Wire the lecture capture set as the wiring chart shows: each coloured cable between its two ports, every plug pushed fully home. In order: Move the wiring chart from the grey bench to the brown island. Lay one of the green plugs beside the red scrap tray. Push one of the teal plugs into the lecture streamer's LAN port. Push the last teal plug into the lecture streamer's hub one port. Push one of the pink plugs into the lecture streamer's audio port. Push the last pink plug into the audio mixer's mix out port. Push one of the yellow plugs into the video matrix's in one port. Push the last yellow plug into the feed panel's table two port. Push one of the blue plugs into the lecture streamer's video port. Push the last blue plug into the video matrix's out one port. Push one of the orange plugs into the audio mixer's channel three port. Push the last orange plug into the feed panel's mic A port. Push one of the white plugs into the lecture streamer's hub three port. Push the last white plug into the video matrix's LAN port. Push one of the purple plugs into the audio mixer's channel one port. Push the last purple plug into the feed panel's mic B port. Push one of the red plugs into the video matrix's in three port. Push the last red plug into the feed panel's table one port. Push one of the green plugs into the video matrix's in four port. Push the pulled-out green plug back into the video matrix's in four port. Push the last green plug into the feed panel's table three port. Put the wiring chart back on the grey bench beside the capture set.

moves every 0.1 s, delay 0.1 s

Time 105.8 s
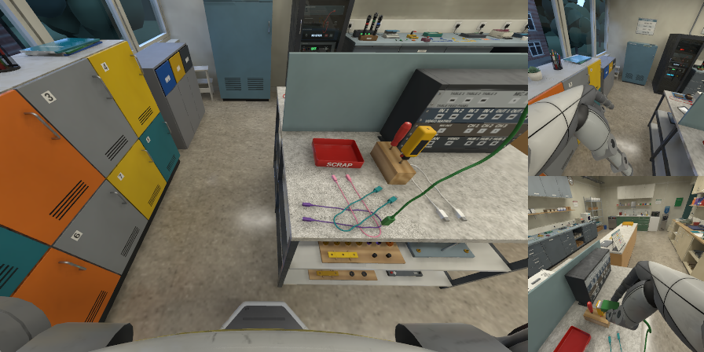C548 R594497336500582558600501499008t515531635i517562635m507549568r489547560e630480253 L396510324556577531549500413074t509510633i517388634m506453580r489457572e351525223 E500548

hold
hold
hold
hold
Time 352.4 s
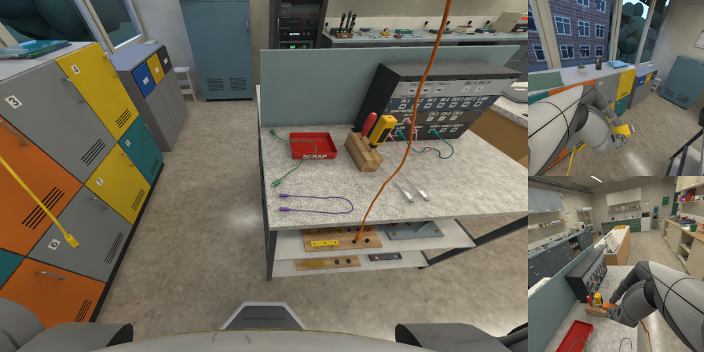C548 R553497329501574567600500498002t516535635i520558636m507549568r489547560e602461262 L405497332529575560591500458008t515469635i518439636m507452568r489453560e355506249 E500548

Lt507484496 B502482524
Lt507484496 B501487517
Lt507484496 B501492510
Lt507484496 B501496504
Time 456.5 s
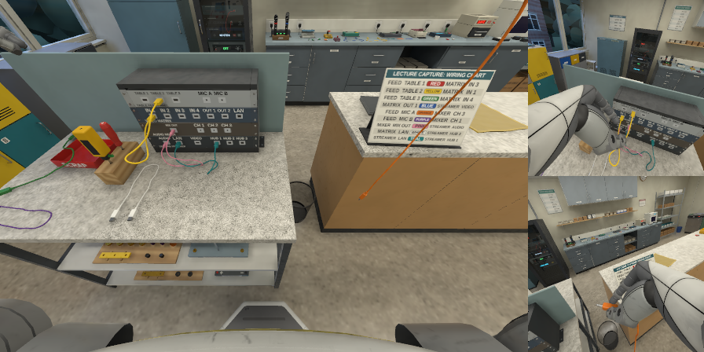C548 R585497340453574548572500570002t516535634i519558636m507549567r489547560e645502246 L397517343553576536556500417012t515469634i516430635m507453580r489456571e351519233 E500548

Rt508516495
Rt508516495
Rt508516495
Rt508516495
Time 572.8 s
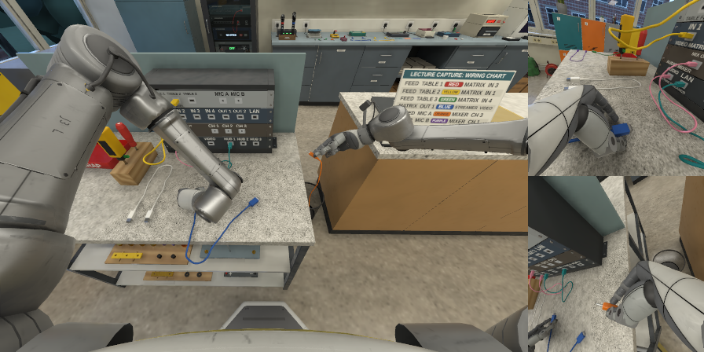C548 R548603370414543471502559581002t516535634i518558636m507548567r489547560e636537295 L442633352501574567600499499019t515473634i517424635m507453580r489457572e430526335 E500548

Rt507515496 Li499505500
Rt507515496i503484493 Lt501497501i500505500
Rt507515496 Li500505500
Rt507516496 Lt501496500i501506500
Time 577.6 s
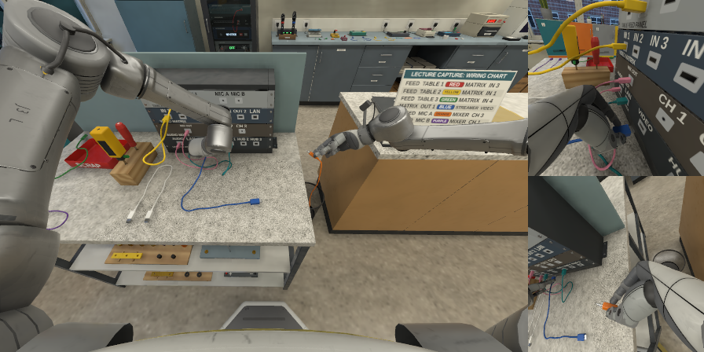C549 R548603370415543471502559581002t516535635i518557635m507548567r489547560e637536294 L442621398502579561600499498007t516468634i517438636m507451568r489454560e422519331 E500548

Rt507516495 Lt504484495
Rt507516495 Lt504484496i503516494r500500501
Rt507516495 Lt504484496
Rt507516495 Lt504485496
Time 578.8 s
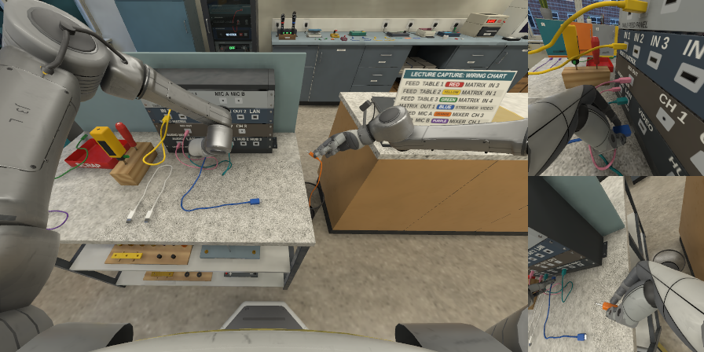C549 R548603370415543471502559581002t516535635i518558635m507548567r489547560e637537294 L442621398502579561600499498008t515468634i518438636m507451567r489453560e422519331 E500548

Rt508516495 Lt504484496
Rt508516495 Lt504484496
Rt508516495 Lt504484495
Rt507516495 Lt504484495
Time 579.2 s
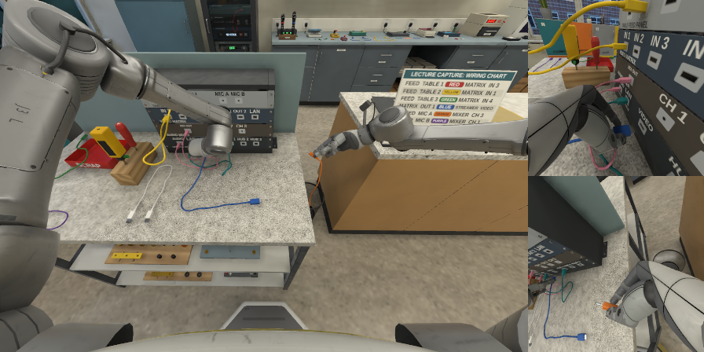C549 R548603370415543471502559581001t516535634i518558636m507548567r489547560e637537294 L442621398502579561600499498008t515468634i518438636m507451568r489453560e422519331 E500548

Rt507516495 Lt504484495
Rt507516495 Lt504484496
Rt507516495 Lt504484496
Rt507516495 Lt504484496
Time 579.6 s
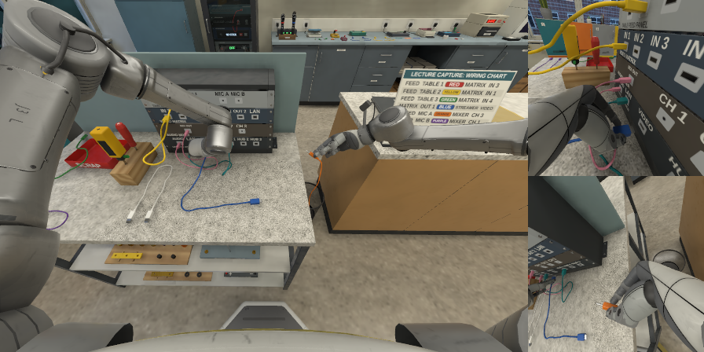C549 R548603370415543471502559581001t516535634i518558636m507548567r489547560e637537294 L442621398502579561600499498008t515468634i518438636m507451568r489453560e422519331 E500548

Rt507516495 Lt504484496
Rt507516495 Lt504484496
Rt507516495 Lt504484496
Rt507516495 Lt505484496
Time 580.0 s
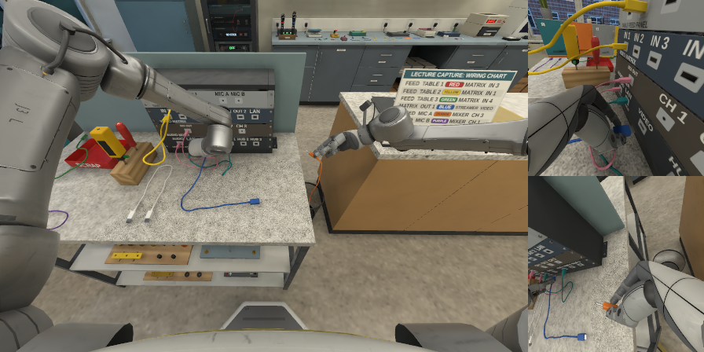C549 R548603370415543471502559581001t516535634i518558636m507548567r489547560e637537294 L442621398502579561600499498008t515468634i518438636m507451568r489453560e422519331 E500548

Rt507516496 Lt505484496
Rt507515496 Lt505484496
Rt507516495 Lt505484496
Rt507516495 Lt505484496i502516494
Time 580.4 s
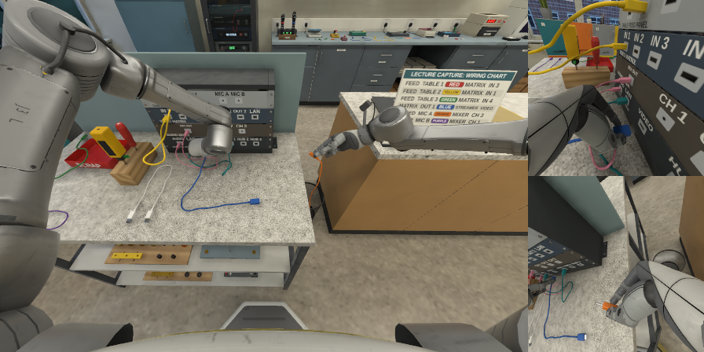C549 R548603370415543471502559581002t516535635i518558636m507548567r489547560e637537294 L442621398502579561600499498008t515468634i518438636m507451568r489453560e422519331 E500548

Rt507516495 Lt505484496
Rt507515495 Lt505484495
Rt507515495 Lt505484495
Rt507515495 Lt505484495
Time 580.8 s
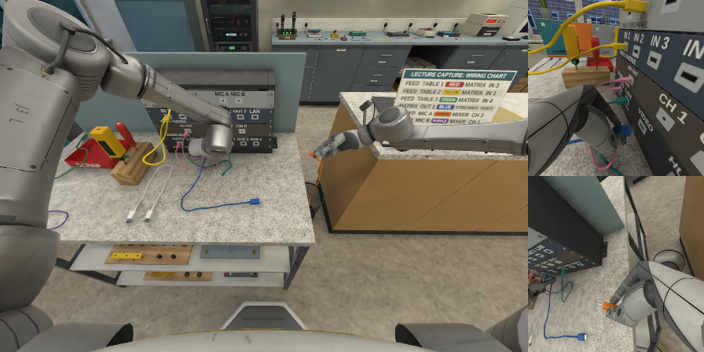C549 R548603370415543471502559581002t516535634i518558636m507548567r489547560e637537294 L442621398502579561600499498008t515468634i517438636m507451568r489453560e422519331 E500548

Rt507516496 Lt505484496
Rt507516496 Lt505484496
Rt507516496 Lt505484496
Rt507516495 Lt505484496
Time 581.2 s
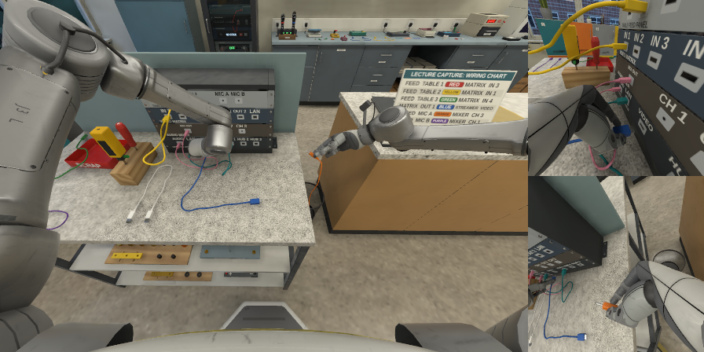C549 R548603370415543471502559581002t516535635i518558636m507548567r489547560e637537294 L442621398502579561600499498008t515469634i517438636m507451568r489453560e422519331 E500548

Rt507516495 Lt505484496
Rt507516495 Lt505484496
Rt507515495i503484494 Lt505484496
Rt507515495 Lt505484496
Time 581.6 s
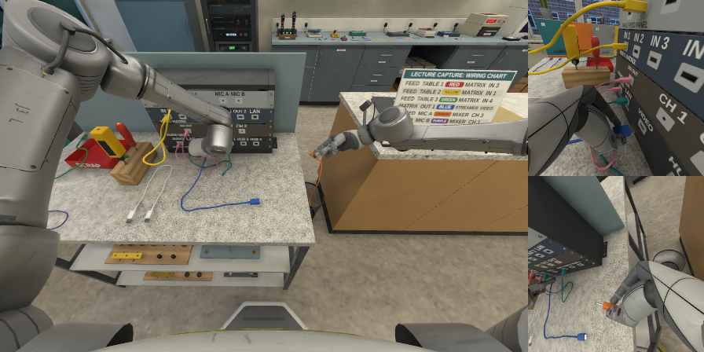C549 R548603370415543471502559581001t516535635i518558636m507548567r489547560e637537294 L442621398502579561600499498008t515469634i517438636m507451568r489453560e422519331 E500548

Rt507515495 Lt505484496
Rt506515495 Lt505484496
Rt507515496 Lt505484496
Rt507515496 L499499500500499500500t505484496
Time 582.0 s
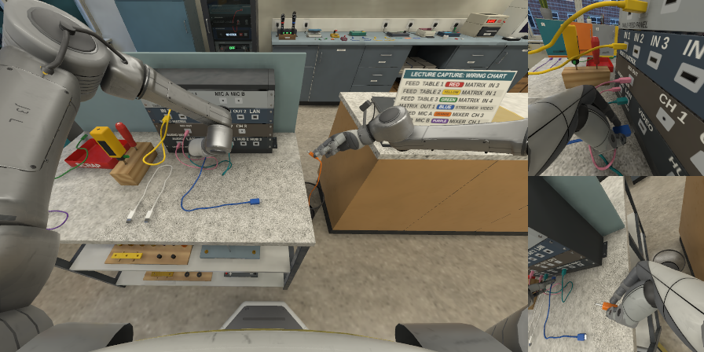C549 R548603370415543471502559581001t516535634i519558636m507548567r489547560e637537294 L442621398502579561600499498008t515469634i517438636m507451568r489453560e422519331 E500548

Rt507515496 L500499502501498500500t505484496
Rt507515495 L501498504501497499500t505484496
Rt507515495 L501498505501496498500t505484496
Rt507515495 L501498505502496498500t505484496
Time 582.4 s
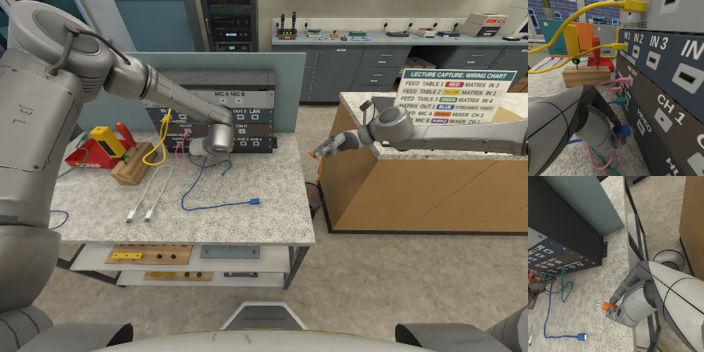C549 R548603370415543471502559581001t516535634i519558636m507548567r489547560e637537294 L442620399500578562600499501008t515469634i517438636m507451568r489453560e423520332 E500548

Rt507515496 L500499505502496499500
Rt507515496 L500499505502497499500
Rt507515496 L499500505501498499500
Rt507515495i502484493 L499500505
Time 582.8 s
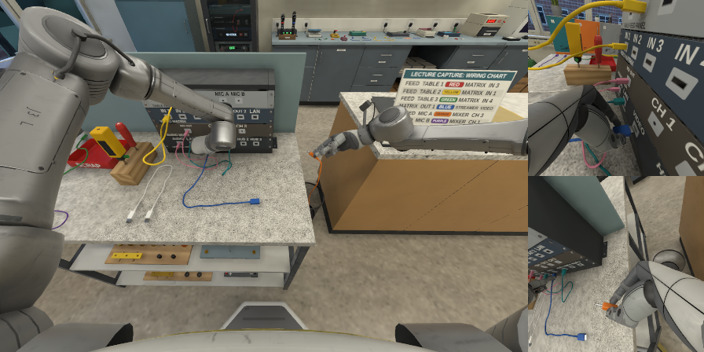C549 R548603370415543471502559581001t516535634i519558636m507548567r489547560e637537294 L443620402499577564600497506008t515469634i517438636m507451568r489453560e424522333 E500548

Rt507515495 Lt504483495i503517493
Rt507515495 L499499502t505479494i504521492
Rt507516496 Lt505476492i505524490
Rt507516496 Lt505473491i505527488
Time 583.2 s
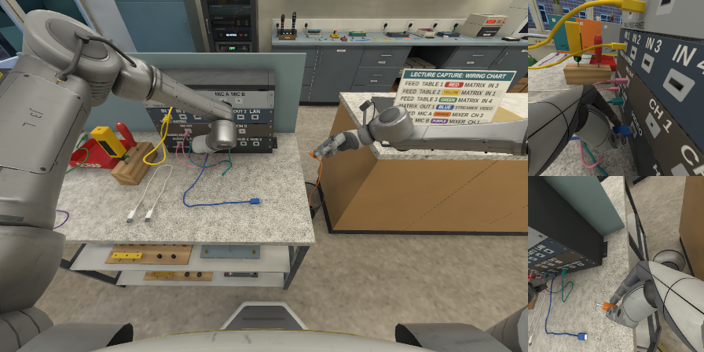C548 R548603370415543471502559581002t516535634i518557635m507548567r489547560e637537295 L443620403498577564600496507007t515468634i518438636m507451568r489453560e424522333 E500548

Rt507516496 Lt506470489i506530485
Rt507516495 Lt506468487i507532483
Rt507516495 Lt506468487
Rt507516495 Lt506468487
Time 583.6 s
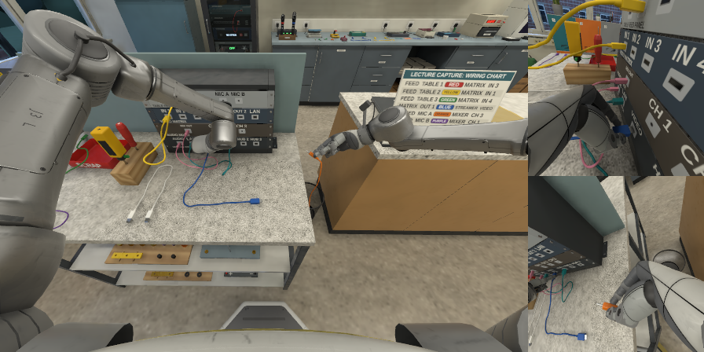C548 R548603370415543471502559581002t516535635i518557635m507548567r489547560e637537295 L443620403498577564600496507007t516468634i517438636m507451568r489453560e424522333 E500548

Rt507516495
Rt507516495
Rt507516495
Rt507516496
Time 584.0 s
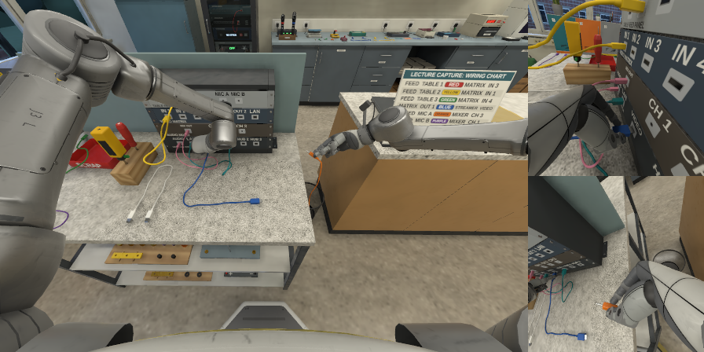C548 R548603370415543471502559581002t516535634i518558635m507548567r489547560e637537295 L443620403499577564600496507007t516467634i517438636m507451568r489453560e424522333 E500548

Rt507516496
Rt507516495
Rt507516495
Rt507516495
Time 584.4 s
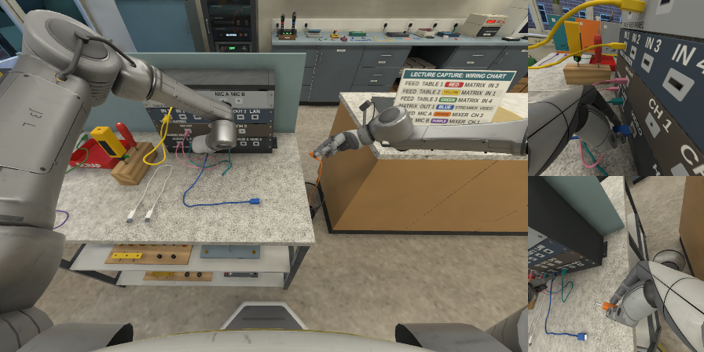C548 R548603370415543471502559581002t516535635i518558635m507548567r489547560e637537295 L443620403499577564600496507007t516467634i517438636m507451568r489453560e424522333 E500548

Rt507516495
Rt507516495
Rt507516495
Rt507516495
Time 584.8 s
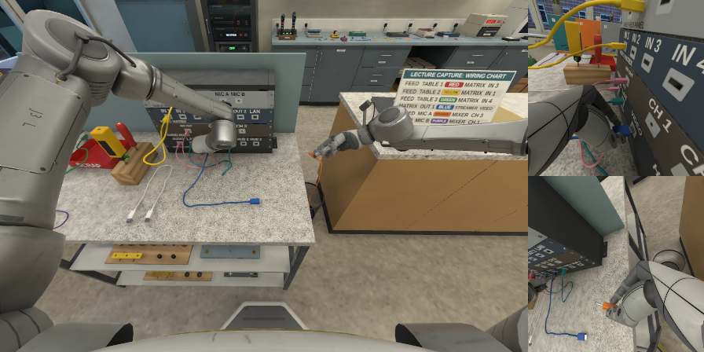C548 R548603370415543471502559581002t516535635i518558635m507548567r489547560e637537295 L443620403499577564600496507007t516467634i517438636m507451568r489453560e424522333 E500548

Rt507516495 Lt505469488
Rt507516495
Rt507516495 Lt505469488
Rt507516495 Lt505468488
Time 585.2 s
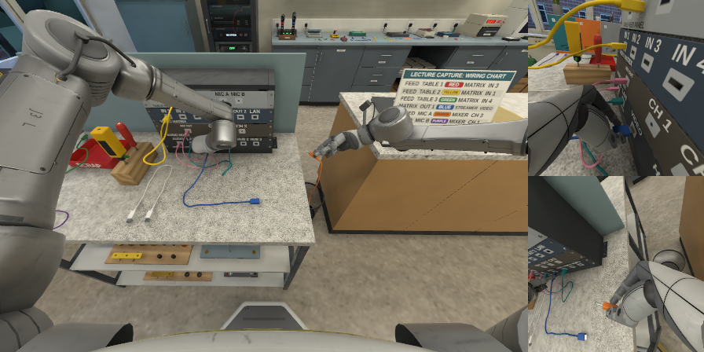C548 R548603370415543471502559581002t516535635i518558635m507548567r489547560e637537295 L443620403499577564600496507007t516467634i517438636m507451568r489453560e424522333 E500548

Rt507516495 Lt505468488
Rt507516495 Lt505468488
Rt507516495 Lt505468488
Rt507516495 Lt505468487
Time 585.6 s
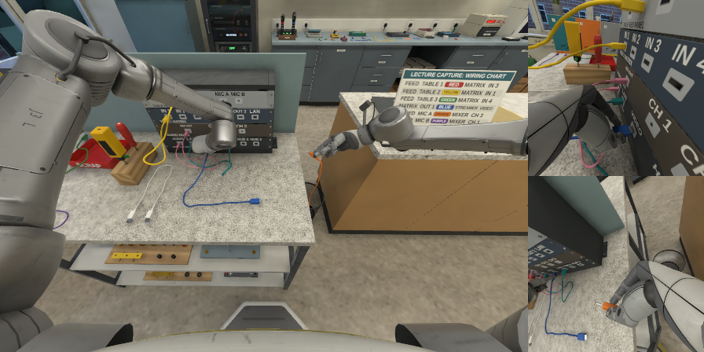C548 R548603370415543471502559581002t516535635i518558635m507548567r489547560e637537295 L443620403499577564600496507007t516468634i517438636m507451568r489453560e424522333 E500548

Rt507516495 Lt505468487
Rt507516495 Lt505468487
Rt507516495 Lt505468488
Rt507516495 Lt505468488
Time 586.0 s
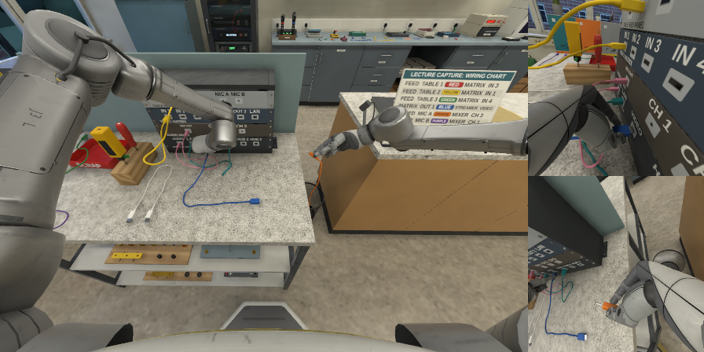C548 R548603370415543471502559581002t516535635i518558635m507548567r489547560e637537295 L443620403499577564600496507007t516467634i517438636m507451568r489453560e424522333 E500548

Rt507516495 Lt505468488
Rt507516495 Lt505468487
Rt507516495 Lt505468487
Rt507516495 Lt505468487
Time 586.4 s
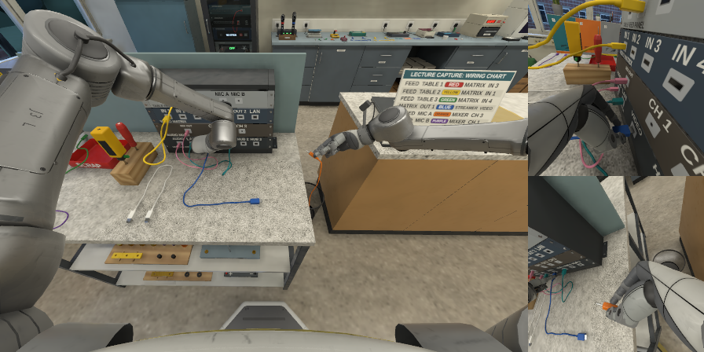C548 R548603370415543471502559581002t516535635i518558635m507548567r489547560e637537295 L443620403499577564600496507007t516467634i517438636m507451568r489453560e424522333 E500548

Rt507516495 Lt505468487
Rt507516495 Lt505468488
Rt507516495 L499500501t505469488
Rt507516495 L499500498t505469488
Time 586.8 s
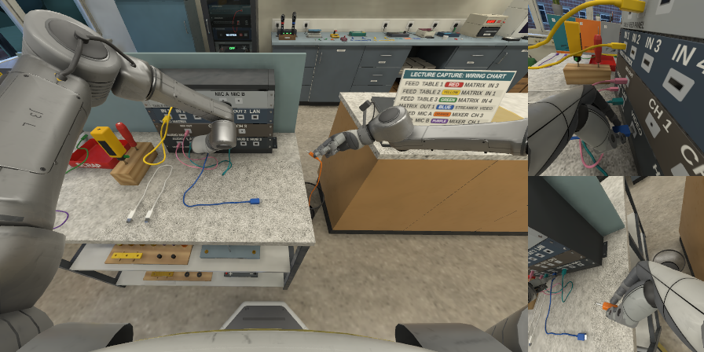C548 R548603370415543471502559581002t516535635i518558635m507548567r489547560e637537295 L443620403499577564600496507007t516467634i517438636m507451568r489453560e424522333 E500548

Rt507516495 L499499496t505468487i507532483
Rt507516495 Lt505468487
Rt507516495 L499498499t504476492i505525489m500500499
Rt507516495 L499499502t502485496i503517493r500500499
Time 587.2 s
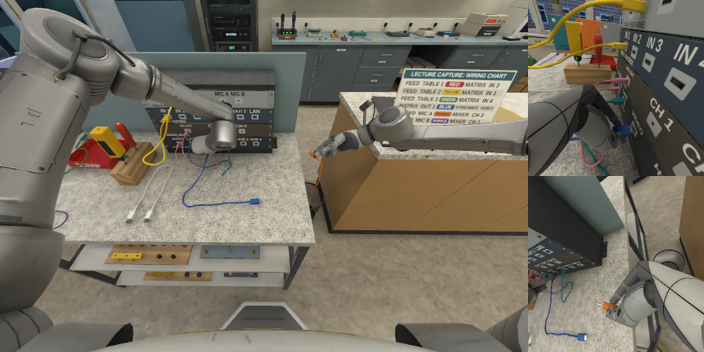C549 R548603370415543471502559581002t516535635i518558635m507548567r489547560e637537294 L443620402498577564600497507007t516468634i517438636m507451568r489453560e424522332 E500548

Rt507516495 L499500504t502486496
Rt507516495 L499500504i503517494
Rt507516495 Lt503481494i503519492
Rt507516495 Lt503477493i504522491r500501501
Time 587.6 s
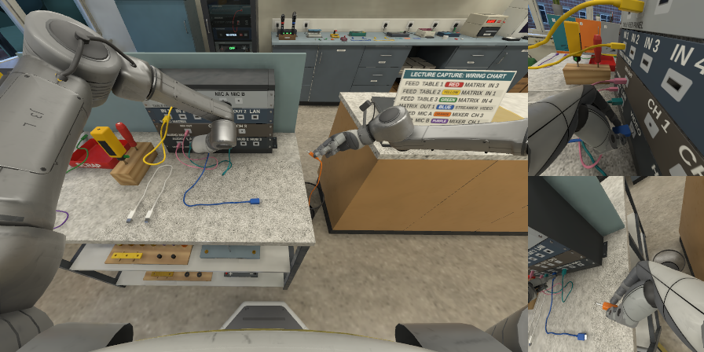C549 R548603370415543471502559581002t516535635i518558635m507548567r489547560e637537295 L443620403498577564600497507008t515469634i517438635m507451567r489453559e424523333 E500548

Rt507516495 L499500501t504474492i505525489
Rt507516495 Lt504470490i506529486
Rt507516495 Lt505467488i507532484
Rt507516495 Lt505467487i507532483
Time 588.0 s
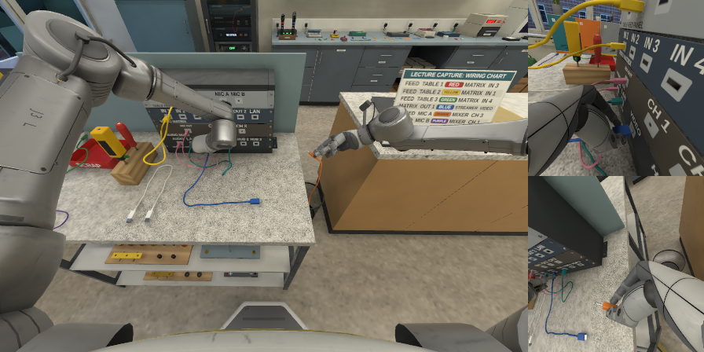C549 R548603370415543471502559581002t516535635i518558635m507548567r489547560e637537295 L443620403498577564600496507007t515468634i517439635m507451567r489454560e424523333 E500548

Rt507516495 Lt505467487
Rt507516495 Lt505467487
Rt507516495 Lt505467487
Rt507516495 Lt505467487
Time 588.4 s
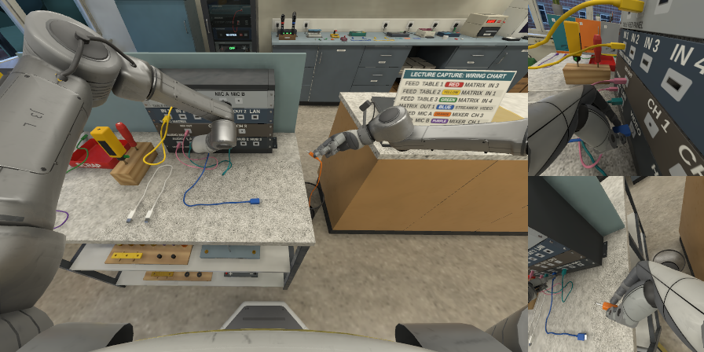C549 R548603370415543471502559581002t516535635i518558635m507548567r489547560e637537295 L443620403498577564600496507007t515468634i517439635m507451567r489454560e424523333 E500548

Rt507516495 Lt505467487
Rt507516495 Lt505467487
Rt507516495 Lt505467487
Rt507516495 Lt505467487
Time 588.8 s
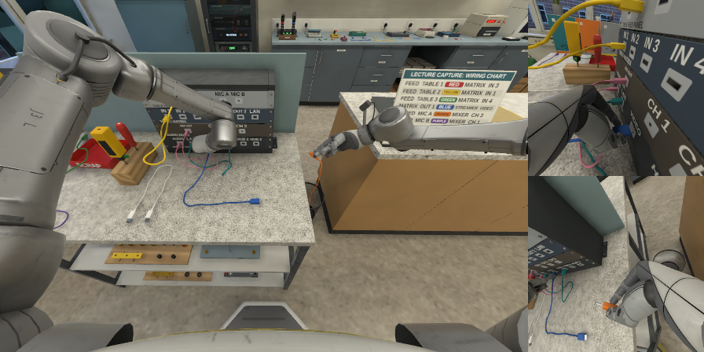C549 R548603370415543471502559581002t516535635i518558635m507548567r489547560e637537295 L443620403498577564600496507007t515468634i517439635m507451567r489454560e424523333 E500548

Rt507516495 Lt505467487
Rt506516495 Lt505467487
Rt506516495 Lt505467487
Rt506516495 Lt504467487
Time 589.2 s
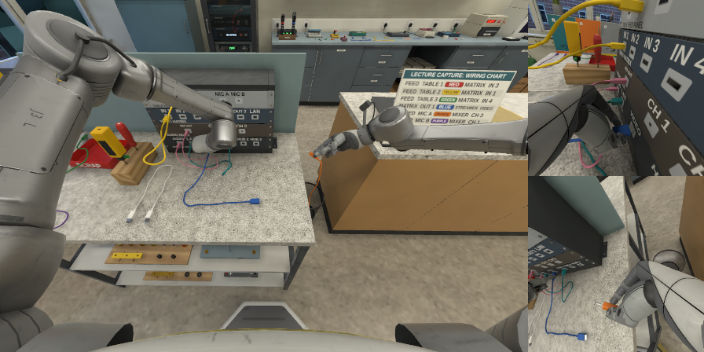C549 R548603370415543471502559581002t516535635i518558635m507548567r489547560e637537295 L443620403498577564600496507007t515468634i517439635m507451567r489454560e424523333 E500548

Rt506516495 Lt504467487
Rt506516495 Lt504467487
Rt506516495 Lt504467487
Rt506516495 Lt504467487
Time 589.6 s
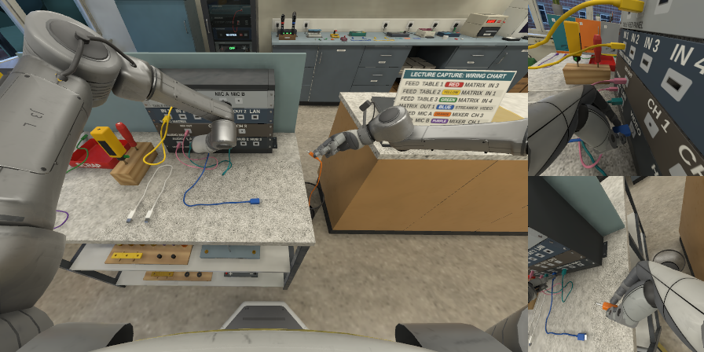C549 R548603370415543471502559581002t516535635i518558635m507548567r489547560e637537295 L443620403498577564600496507007t515468634i517439635m507451567r489454560e424523333 E500548

Rt506516495 Lt504467487
Rt506516495 Lt504467487
Rt506516495 Lt504467487
Rt506516495 Lt504467487
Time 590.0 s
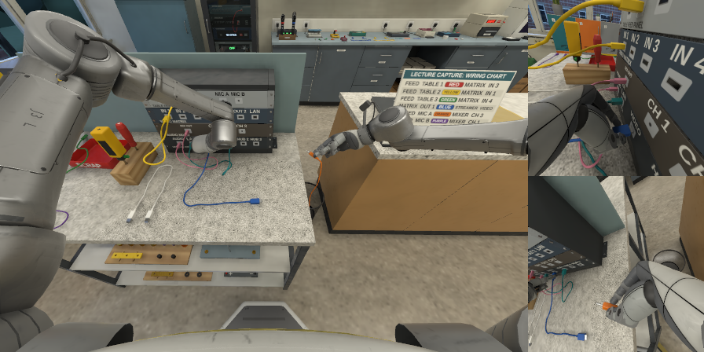C549 R548603370415543471502559581002t516535635i518558635m507548567r489547560e637537295 L443620403498577564600496507007t515468634i517439635m507451567r489454560e424523333 E500548

Rt506516495 Lt504467487
Rt506516495 Lt504467487
Rt506516495 Lt504467487
Rt506516495 Lt504467487
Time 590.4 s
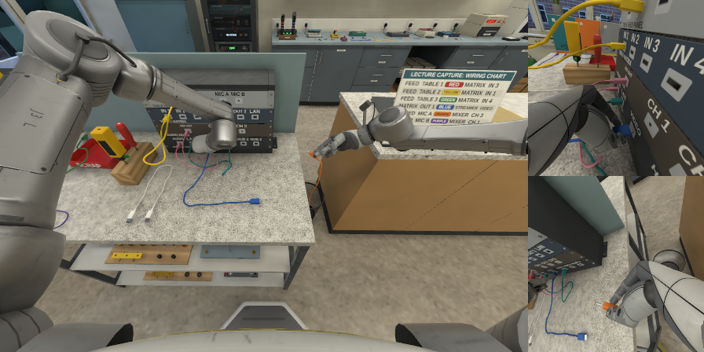C549 R548603370415543471502559581002t516535635i518558635m507548567r489547560e637537295 L443620403498577564600496507007t515468634i517439635m507451567r489454560e424523333 E500548

Rt506516495 Lt504467487
Rt506516495 Lt504467487
Rt506516495 Lt504467487
Rt506516495 Lt504467487
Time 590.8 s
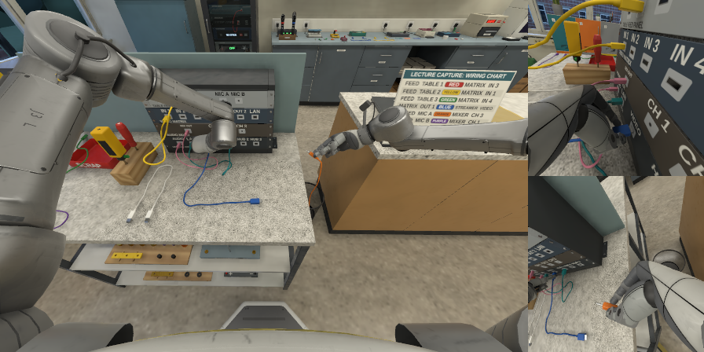C549 R548603370415543471502559581002t516535635i518558635m507548567r489547560e637537295 L443620403498577564600496507007t515468634i517439635m507451567r489454560e424523333 E500548

Rt506516495 Lt504467487
Rt506516495 Lt504467487
Rt506516495 Lt504467487
Rt506516495 Lt504467487
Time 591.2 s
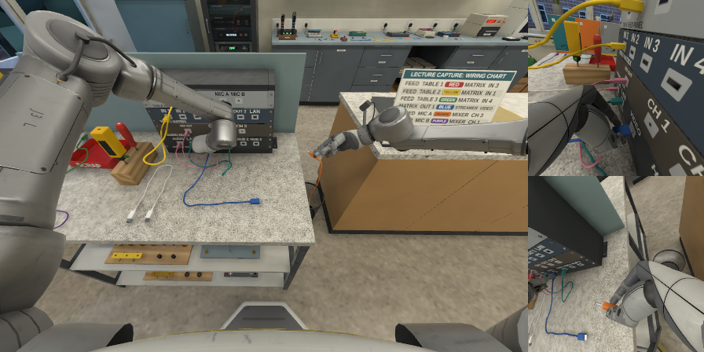C549 R548603370415543471502559581002t516535635i518558635m507548567r489547560e637537295 L443620403498577564600496507007t515468634i517439635m507451567r489454560e424523333 E500548

Rt506516495 L498499503t504467487
Rt506516495 L498499504t504467487
Rt506516495 L498500506t504467487
Rt506516495 L498501506t504467487
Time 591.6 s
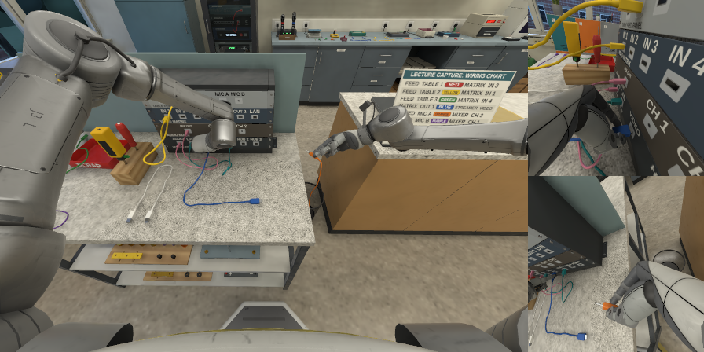C548 R548603370415543471502559581002t516535635i518558635m507548567r489547560e637537295 L442620404499577564600497507007t515468634i517439635m507451567r489454560e424523333 E500548

Rt506516495 L498500507t504467487
Rt506516495 L498499508t504467487
Rt506516495 L498501508t504467487
Rt506516495 L498503505t504467487
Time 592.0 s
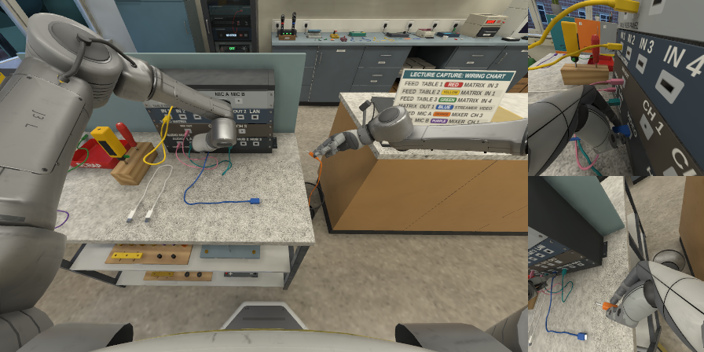C548 R548603370415543471502559581002t516535635i518558635m507548567r489547560e637537295 L442620406499577564600497507007t515468634i517439635m507451567r489454560e424523334 E500548

Rt506516495 L499501504t504467487
Rt506516495 L499499505t504467487
Rt506516495 L498500505t504467487
Rt506516495 L498502504t504468487
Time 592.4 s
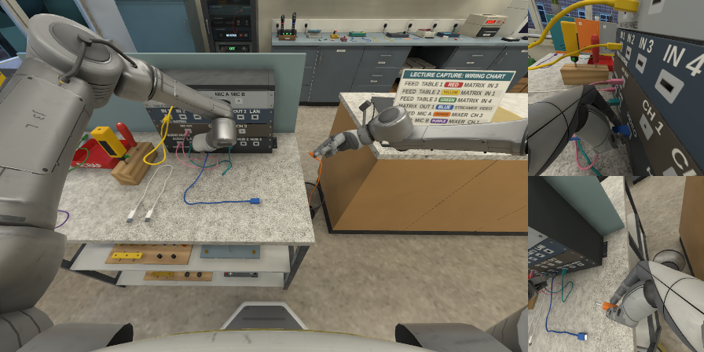C548 R548603370415543471502559581002t516535635i518558635m507548567r489547560e637537295 L442620406499577564600496506007t515468634i517439635m507451567r489454560e424523334 E500548

Rt506516495 Lt504467487
Rt506516495 L498501505t504467487
Rt506516495 Lt504467487
Rt506516495 Lt504467487
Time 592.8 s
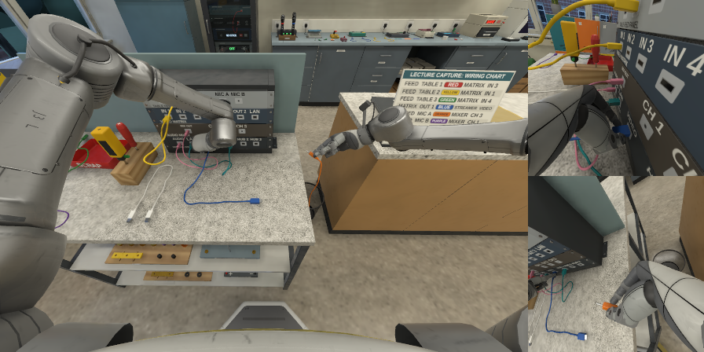C548 R548603370415543471502559581002t516535635i518558635m507548567r489547560e637537296 L442620406499577564600496506007t515468634i517439635m507451567r489454560e424524334 E500548

Rt506516495 Lt504467487
Rt506516495 Lt504467487
Rt506516495 Lt504467487
Rt506516495 Lt504467487
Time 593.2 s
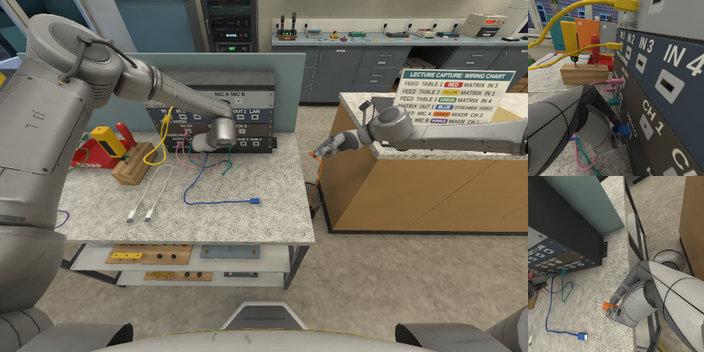C548 R548603370415543471502559581002t516535635i518558635m507548567r489547560e637537296 L442620406499577564600496506007t515468634i517439635m507451567r489454560e424524334 E500548

Rt506516495 Lt504467487
Rt506516495 Lt504467487
Rt506516495 Lt504467487
Rt506516495 Lt504467487
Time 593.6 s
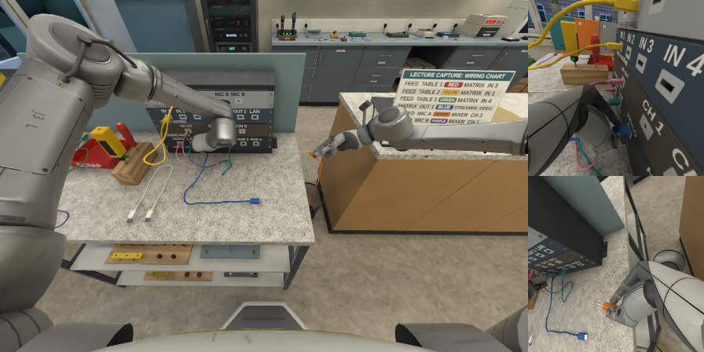C548 R548603370415543471502559581002t516535635i518558635m507548567r489547560e637537296 L442620406499577564600496506007t515468634i517439635m507451567r489454560e424524334 E500548

Rt506516495 Lt504467487
Rt506516495 Lt504467487
Rt506516495 Lt504467487
Rt506516495 Lt504467487
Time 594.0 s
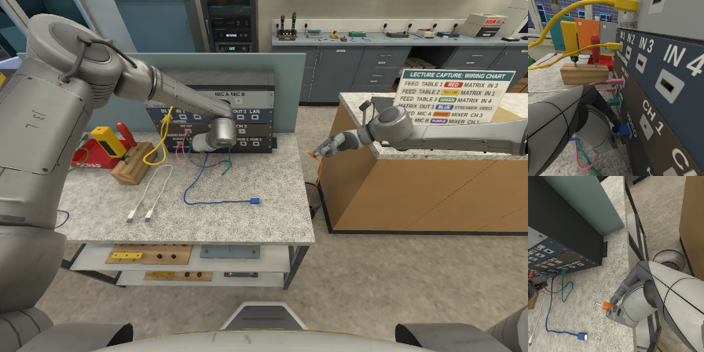C548 R548603370415543471502559581002t516535635i518558635m507548567r489547560e637537296 L442620406499577564600496506007t515468634i517439635m507451567r489454560e424524334 E500548

Rt506516495 Lt504467487
Rt506516495 Lt504467487
Rt506516495 Lt504467487
Rt506516495 Lt504467487
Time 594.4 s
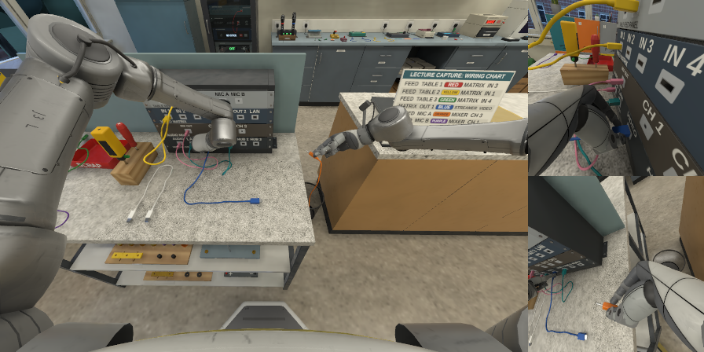C548 R548603370415543471502559581002t516535635i518558635m507548567r489547560e637537296 L442620406499577564600496506007t515468634i517439635m507451567r489454560e424524334 E500548

Rt506516495 Lt504467487
Rt506516495 Lt504467487
Rt506516495 Lt504467487
Rt506516495 Lt504467487
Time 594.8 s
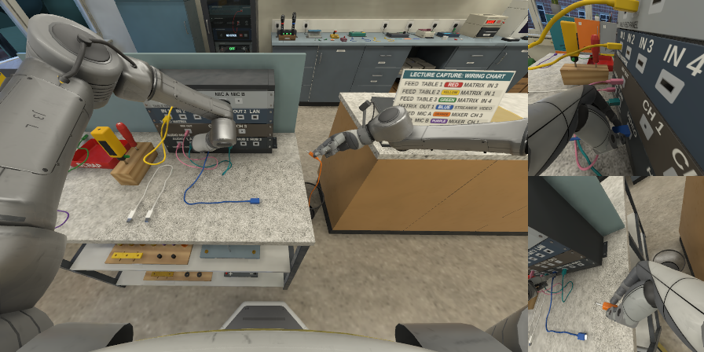C548 R548603370415543471502559581002t516535635i518558635m507548567r489547560e637537296 L442620406499577564600496506007t515468634i517439635m507451567r489454560e424524334 E500548

Rt506516495 Lt504467487
Rt506516495 Lt504467487
Rt506516495 Lt504467487
Rt506516495 Lt504467487
